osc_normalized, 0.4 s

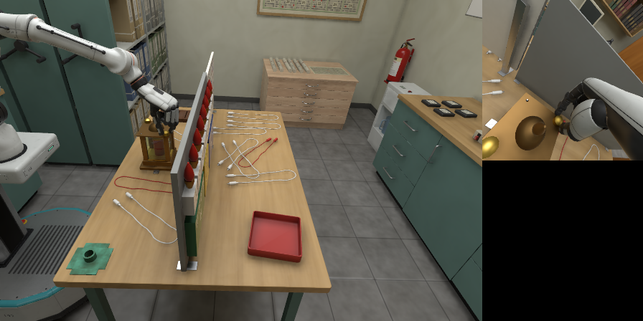R 744 12 193, -2 -9 -100, 100 -1 -2, 0, tips 6 52 176, 34 82 179, 9 63 99, -14 59 88, -30 57 80. Base. Camera 993 -990 753, 5 82 -57, 100 -2 6

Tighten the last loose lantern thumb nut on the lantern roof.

[0.000, 0.000, 0.000, 0.000, 0.000, 0.000, 1.00, 0.031, 0.006, -0.006, -0.032, 0.002, 0.000, 0.000, 0.000, 0.000, 0.000, 0.000, 0.000, 0.000, 0.000, 0.000, 0.000, 0.000, 0.000]
